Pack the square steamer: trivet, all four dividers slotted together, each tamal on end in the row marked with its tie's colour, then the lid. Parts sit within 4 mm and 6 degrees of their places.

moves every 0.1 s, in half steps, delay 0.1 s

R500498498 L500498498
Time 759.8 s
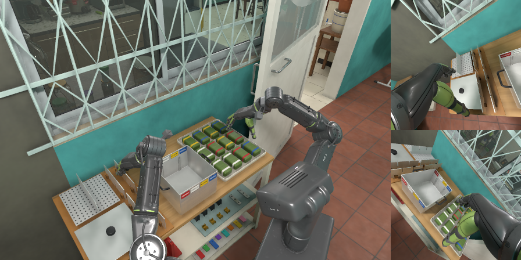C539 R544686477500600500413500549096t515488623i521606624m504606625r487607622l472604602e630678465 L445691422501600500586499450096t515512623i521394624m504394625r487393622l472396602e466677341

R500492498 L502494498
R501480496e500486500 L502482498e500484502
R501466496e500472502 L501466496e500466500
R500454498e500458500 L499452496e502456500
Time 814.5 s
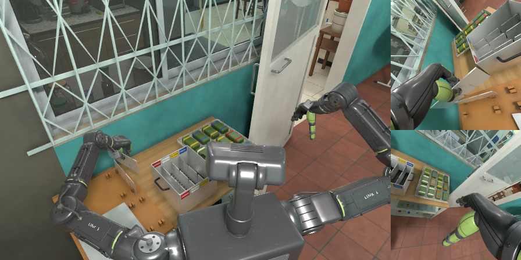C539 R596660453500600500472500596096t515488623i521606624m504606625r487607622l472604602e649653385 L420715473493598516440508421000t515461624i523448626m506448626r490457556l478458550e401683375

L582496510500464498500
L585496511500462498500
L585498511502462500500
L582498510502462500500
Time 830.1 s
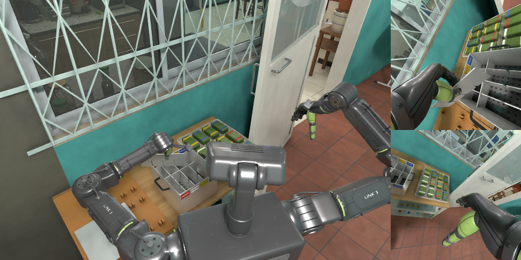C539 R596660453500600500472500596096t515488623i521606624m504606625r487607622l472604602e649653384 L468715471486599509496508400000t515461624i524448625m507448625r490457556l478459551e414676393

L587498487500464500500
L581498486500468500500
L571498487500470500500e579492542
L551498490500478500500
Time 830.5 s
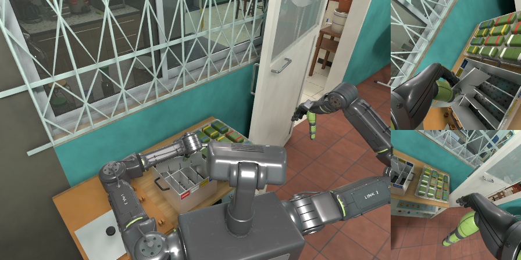C539 R596660453499600500472500596096t515488623i521606624m504606625r487607622l472604602e649653384 L484715469484599505519508402000t515461624i524448625m507448625r490457556l478459551e431675406

L531498493500486500500t502487495m499507496
L513496494
hold
hold
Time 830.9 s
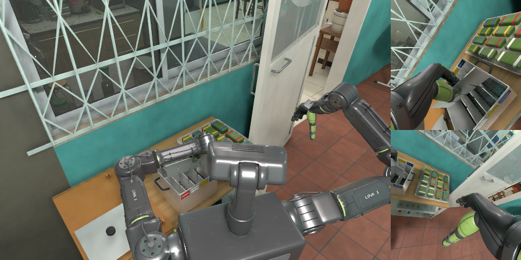C539 R596660453499600500472500596096t515488623i521606624m504606625r487607622l472604602e649652384 L495715467484599503534508406000t515461624i524448625m507448625r490457556l478459551e441674410

L498498498
hold
hold
hold
L498498498
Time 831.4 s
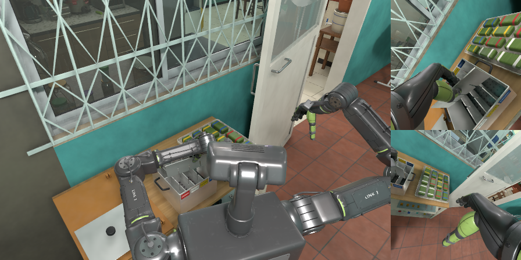C539 R596660453499600500472500596096t515488623i521606624m504606625r487607622l472604602e649653384 L495715467484599503533508406000t515461624i524448625m507448625r490457556l478459551e441674410

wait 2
L500498498
hold
L500500498498500502500
L500504500497498507500
L500512500496498511500
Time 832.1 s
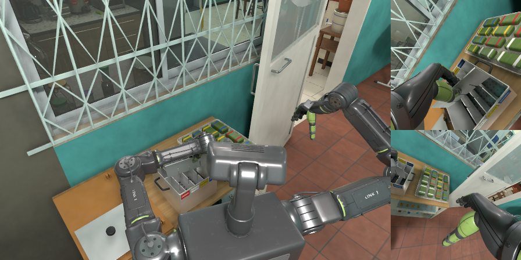C539 R596660453499600500472500596096t515488623i521606624m504606625r487607622l472604602e649653384 L494716467483599502533508406000t515461624i524448625m507448625r490457556l478459551e441675410

L502522500496498513500
L500530500496492511500
L498530502499484504500
L496530503500476500500
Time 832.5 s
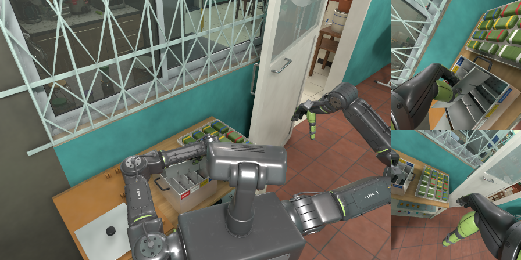C539 R596660453499600500472500596096t515488623i521606624m504606625r487607622l472604602e649653384 L495721468475597498536507407000t515461624i524448625m507448625r490457556l478459551e446676412

L495528505502470500500
L495530505500468502500
L496532503500474502500e529516504
L496538501502484500500e521518503
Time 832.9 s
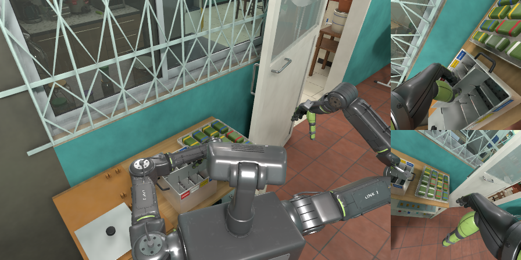C539 R596660453499600500472500596096t515488623i521606624m504606625r487607622l472604602e649653384 L494728469476597493554507416000t515461624i524448625m507448625r490457556l478459551e452681413

L496544501502492500500e512522500
L498540498
L499528496
L500514498
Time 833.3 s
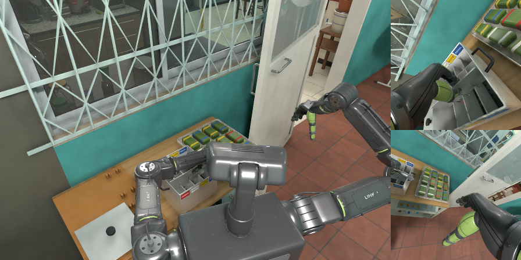C539 R596660453499600500472500596096t515488623i521606624m504606625r487607622l472604602e649652384 L493737469476597491561508421000t515461624i524448625m507448625r490457556l478459551e455685413

hold
hold
hold
hold
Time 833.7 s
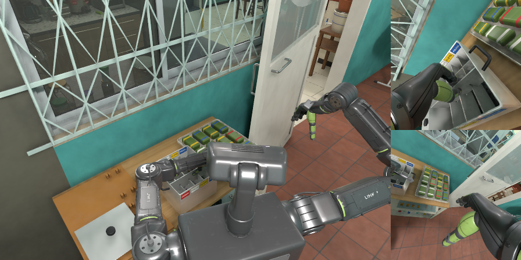C539 R596660453499600500472500596096t515488623i521606624m504606625r487607622l472604602e649652384 L494739469476597491561508421000t515461624i524448625m507448625r490457556l478459551e455686413

hold
hold
L498496498
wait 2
L499496496
hold
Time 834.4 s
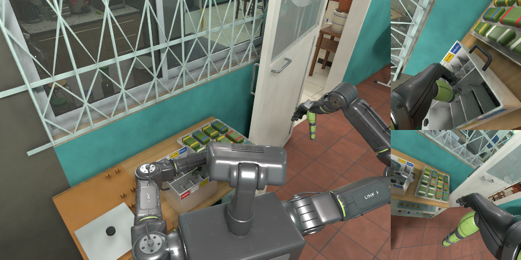C539 R596660453499600500472500596096t515488623i521606624m504606625r487607622l472604602e649652384 L493739470476597491561508421000t515461624i524448625m507448625r490457556l478459551e455686413

L500500498498500500500
L500506498
L500514498
L500518498
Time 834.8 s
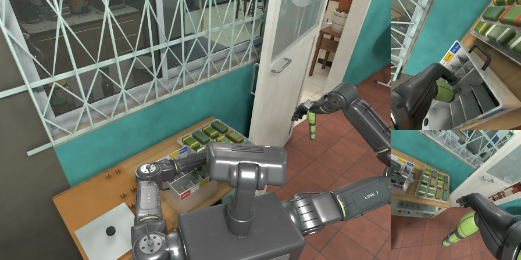C539 R596660453499600500472500596096t515488623i521606624m504606625r487607622l472604602e649652384 L494740469476597491561507421000t515461624i524448625m507448625r490457556l478459551e455687413

L499516496
L497510496
hold
hold
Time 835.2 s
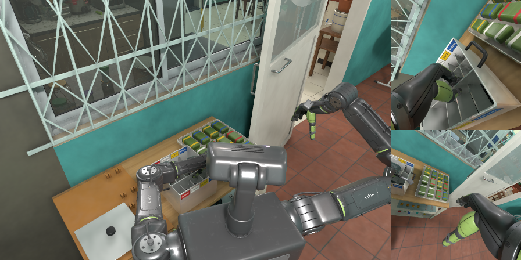C539 R596660453499600500472500596096t515488623i521606624m504606625r487607622l472604602e649652384 L494744469476597491561507421000t515461624i524448625m507448625r490457556l478459551e456689413

L500498498
hold
hold
hold
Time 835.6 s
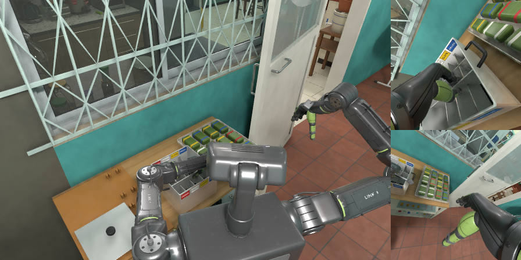C539 R596660453499600500472500596096t515488623i521606624m504606625r487607622l472604602e649652384 L494744469476597491561507421000t515461624i524448625m507448625r490457556l478459551e456689413

L500504498
L500512498
L498520498
L498522498
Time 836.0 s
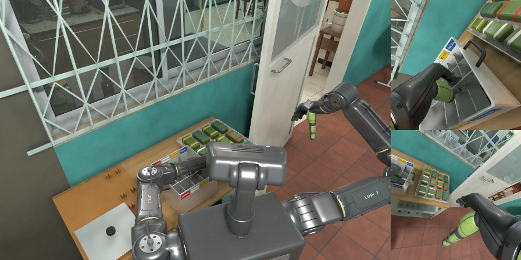C539 R596660453499600500472500596096t515488623i521606624m504606625r487607622l472604602e649652384 L494746469476597490561507421000t515461624i524448625m507448625r490457556l478459551e456690413

L499518496
L499510496
hold
hold
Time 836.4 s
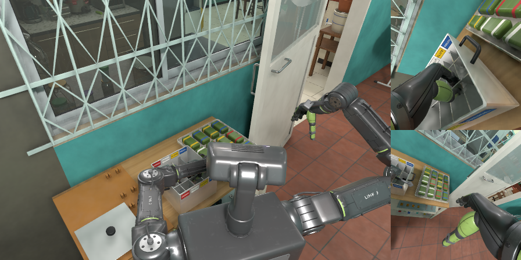C539 R596660453499600500472500596096t515488623i521606624m504606625r487607622l472604602e649652384 L494750469476597490561507421000t515461624i524448625m507448625r490457556l478459551e457692412

L500498498
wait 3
Lt501493498i499503499m499504498
Lt500499500i500501500m500501500
Lt500502500i500498500m500498500
L498498498t500504500i500496500m500496500
Lt500504500i500495500m500496500
Lt500503500i500495500m500496500
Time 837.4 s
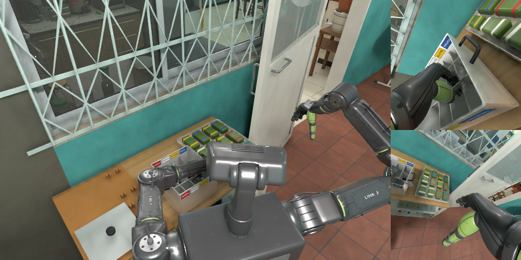C539 R596660453499600500472500596096t515488623i521606624m504606625r487607622l472604602e649652384 L494750469476597491561507421005t515464624i524445625m506444625r490457556l478459551e457692412

Lt500501500m500496500r500501502l500501504
Li500498500r500502506l500501503
L500494498r500501504l501502506
L500488498t500501500i500499500r500503504l501501504
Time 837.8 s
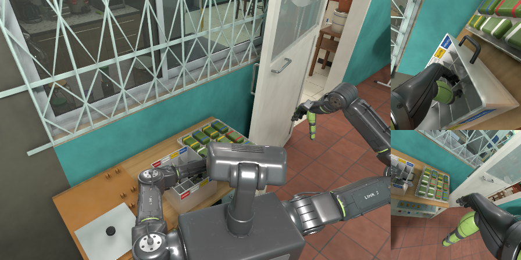C539 R596660453499600500472500596096t515488623i521606624m504606625r487607622l472604602e649652384 L494750469476597490561507421011t515466624i524441625m507440625r490459560l478460554e457692412

L500474498r500502504l501501504
L498456498l500500502e497474505
L497436496e493462505
L495422495500500498500r500499501l500500501e486456504
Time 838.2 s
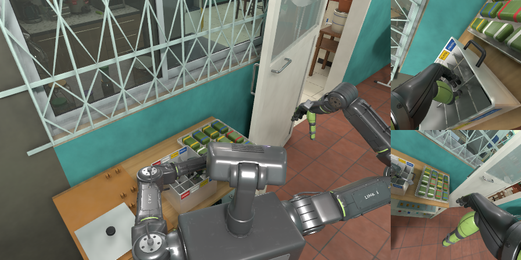C539 R596660453499600500472500596096t515488623i521606624m504606625r487607622l472604602e649652384 L494743469476597491561507421012t515467624i524440625m507440625r490461564l479461559e456690413

L482422487t500512500i500487500m500487500r500499501e474462500
L464432475501502496500t500519500i500482500m500481500r500499501e453454495
L444450462503502493500i500484500r500500501e427440485
Re500500500 L424466451503502491500t500509500r500500501e406440470
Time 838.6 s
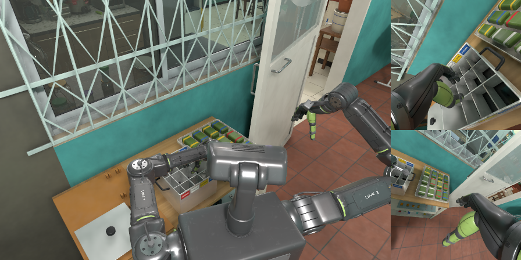C539 R596661453499600500472500596096t515488623i521606624m504606625r487607622l472604602e649652384 L488728466478597492560507420040t515480624i524426625m507425626r490460565l478461560e449680413

L412478443503502491500i500497500e396448455
L407484437503504491500e392462442
L407486435502504490500e392480430
L407486437500504490500
